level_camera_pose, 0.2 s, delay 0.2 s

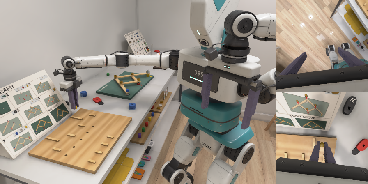R -371 586 1062, 0 100 0, 40 0 92, 16. L 251 335 547, 0 100 0, -57 0 82, 128. Base. Camera 1442, -1 43 90, 100 2 0
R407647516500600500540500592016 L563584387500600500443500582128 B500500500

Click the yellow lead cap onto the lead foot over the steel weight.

R412638522500600500540500592000
